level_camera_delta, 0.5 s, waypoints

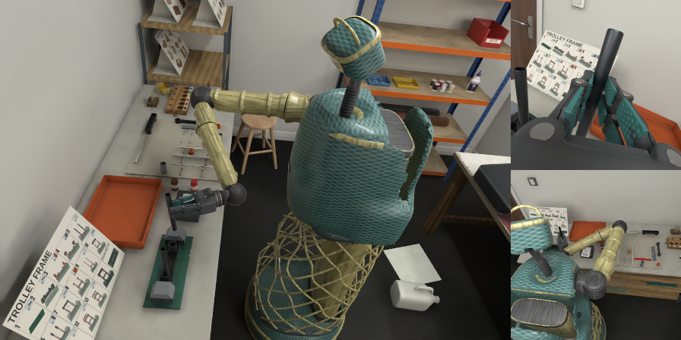R -197 973 871, -94 8 -34, -34 1 94, 19. Base. Camera 1223, 7 65 75, 99 -10 0

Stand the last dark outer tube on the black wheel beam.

R501546476498498509490 B500500500
